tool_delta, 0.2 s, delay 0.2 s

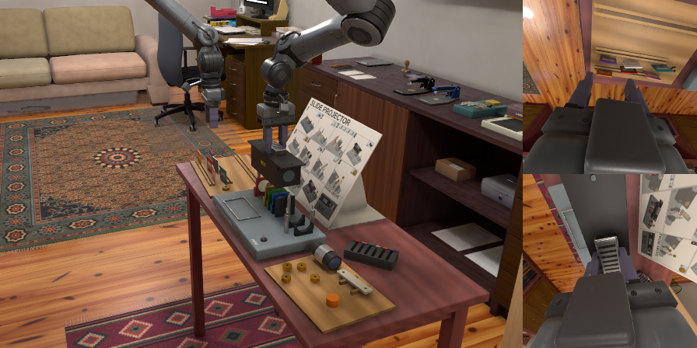R 42 501 1384, 0 100 0, 92 0 40, 34. L -168 547 1760, 0 100 0, 29 0 -96, 59. Base. Camera 718, 0 39 92, 100 -1 0

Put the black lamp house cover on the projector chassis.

R508499520500501500493 B500500500
